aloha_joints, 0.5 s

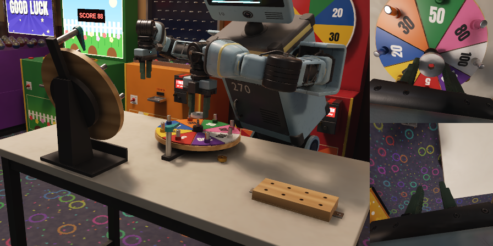R joints 146 99 -93 131 -77 110 -74, 302 -445 1005, 0 0 -100, 94 33 0, 34. L joints 123 18 -85 110 96 -94 102, 413 19 954, 0 0 -100, -17 98 0, 49. Torso joints 381. Base. Camera 1312 956 1304, -64 -71 -29, -75 66 3
[2.139, 0.315, -1.483, 1.912, 1.668, -1.647, 1.777, 0.45, 2.546, 1.723, -1.622, 2.293, -1.341, 1.923, -1.294, 0.31, 0.381, 0.000, 0.000, 0.000]

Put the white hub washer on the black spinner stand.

[2.124, 0.307, -1.502, 1.912, 1.642, -1.641, 1.783, 0.36, 2.546, 1.723, -1.622, 2.293, -1.341, 1.923, -1.293, 0.31, 0.380, 0.000, 0.000, 0.000]
